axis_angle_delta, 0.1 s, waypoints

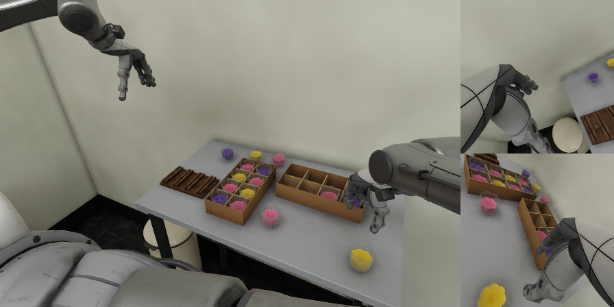R 520 -475 892, 1 0 -100, 83 56 1, 39, tips 12 13 134, 16 89 136, 7 47 80, -11 44 71. L 630 133 1114, 0 0 -100, -100 0 0, 104, tips 9 10 133, 25 -112 135, 6 -113 135, -11 -113 131. Base. Camera 14 -375 1339, 80 31 -52, 33 -94 -6

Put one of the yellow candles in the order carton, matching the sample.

right position: -5.5 -0.4 -1.0; rotation: 0.11 0.16 0.98 2.3; gripper: 4.0; thumb: 0.0 0.0 0.0; index: -0.1 0.0 0.0; middle: 0.0 0.0 -0.1; ring: 0.0 0.0 -0.1
left position: 0.0 0.1 0.0; rotation: -0.57 -0.77 -0.29 0.1
base: 0.0 0.0 0.0
